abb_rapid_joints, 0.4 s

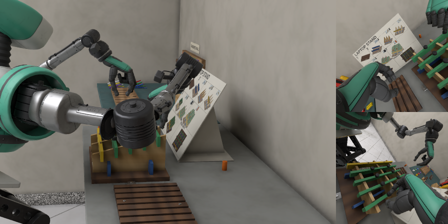R joints 89 76 -57 101 124 -89 -60, 461 -282 150, 1 3 -100, 1 100 3, 9, tips 15 29 124, 16 62 124, 7 44 74, -10 40 66, -21 39 60. L joints 92 28 -53 100 67 -85 23, 562 8 188, 2 -4 -100, -77 63 -4, 23, tips 15 -28 125, 24 -66 125, 7 -66 125, -10 -40 66, -21 -39 60. Torso joints 147. Base. Camera -561 -1322 531, 70 68 -23, 70 -71 3
T_ROB_R: MoveAbsJ [89.1,75.6,-57.1,101.5,124.1,-88.9,-59.5], vmax, fine, tool0;
T_ROB_R: g_MoveTo 8.9;
T_ROB_R: Set_thumb [15.3,28.7,124.4];
T_ROB_R: Set_index [15.6,61.5,123.8];
T_ROB_R: Set_middle [6.5,43.6,73.7];
T_ROB_R: Set_ring [-10.1,40.3,65.6];
T_ROB_R: Set_little [-21.0,39.2,59.9];
T_ROB_L: MoveAbsJ [92.4,28.0,-53.4,99.7,67.3,-85.4,23.2], vmax, fine, tool0;
T_ROB_L: g_MoveTo 22.6;
T_ROB_L: Set_thumb [14.7,-28.0,124.7];
T_ROB_L: Set_index [23.9,-65.6,125.1];
T_ROB_L: Set_middle [6.6,-65.6,125.1];
T_ROB_L: Set_ring [-9.6,-40.2,65.7];
T_ROB_L: Set_little [-21.3,-38.7,59.7];
Set_torso [146.7];
Set_base [0.0,0.0,0.0];

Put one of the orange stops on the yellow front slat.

T_ROB_R: MoveAbsJ [87.5,76.0,-58.3,101.8,122.4,-87.9,-60.9], vmax, fine, tool0;
T_ROB_R: g_MoveTo 13.0;
T_ROB_R: Set_thumb [15.4,28.6,124.4];
T_ROB_R: Set_index [14.4,70.7,127.8];
T_ROB_R: Set_middle [6.4,43.7,74.0];
T_ROB_R: Set_ring [-10.1,40.2,65.7];
T_ROB_R: Set_little [-21.5,39.6,59.5];
T_ROB_L: MoveAbsJ [92.9,27.3,-53.6,98.8,67.3,-85.5,23.0], vmax, fine, tool0;
T_ROB_L: g_MoveTo 22.4;
T_ROB_L: Set_thumb [14.2,-28.2,124.4];
T_ROB_L: Set_index [23.7,-65.9,125.9];
T_ROB_L: Set_ring [-9.6,-40.3,65.3];
T_ROB_L: Set_little [-21.1,-38.6,59.8];
Set_torso [145.3];
Set_base [0.0,0.1,0.0];
